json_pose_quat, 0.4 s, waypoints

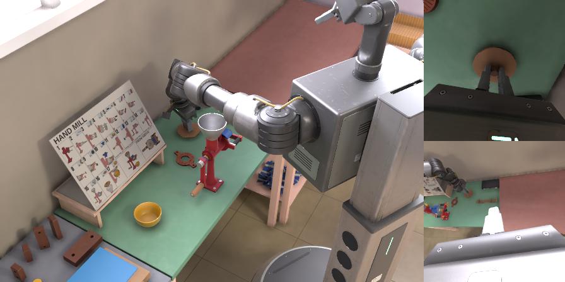R 511 -272 1112, 61 45 -65, 60 -80 0, 0. L 670 191 711, 2 -20 -98, 100 8 0, 17. Base. Camera -634 892 1908, 64 -40 -65, -53 -85 0
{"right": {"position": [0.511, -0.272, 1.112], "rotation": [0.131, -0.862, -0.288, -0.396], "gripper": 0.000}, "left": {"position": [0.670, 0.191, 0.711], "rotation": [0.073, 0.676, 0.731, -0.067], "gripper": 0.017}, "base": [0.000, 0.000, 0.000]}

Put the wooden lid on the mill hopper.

{"left": {"position": [0.631, 0.206, 0.840], "rotation": [0.073, 0.748, 0.657, -0.065], "gripper": 0.006}}
